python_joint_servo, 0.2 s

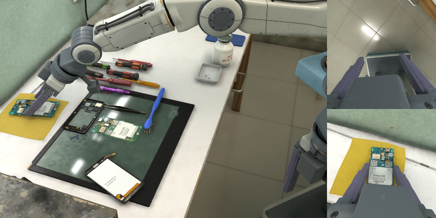R joints 24 74 38 -12 26 17, 975 -515 782, 57 -35 -74, -52 -85 0, 53. L joints -21 18 119 0 44 21, 615 55 863, 0 0 -100, 0 -100 0, 80. Torso joints 590. Camera 977 269 1382, -32 -68 -66, -90 43 -1
right.servo_j([0.414, 1.299, 0.671, -0.210, 0.454, 0.292])
right.gripper.move(0.053)
left.servo_j([-0.371, 0.306, 2.074, 0.000, 0.761, 0.371])
left.gripper.move(0.080)
torso.move(0.590)

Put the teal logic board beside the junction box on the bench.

right.servo_j([0.414, 1.311, 0.665, -0.212, 0.448, 0.294])
right.gripper.move(0.057)
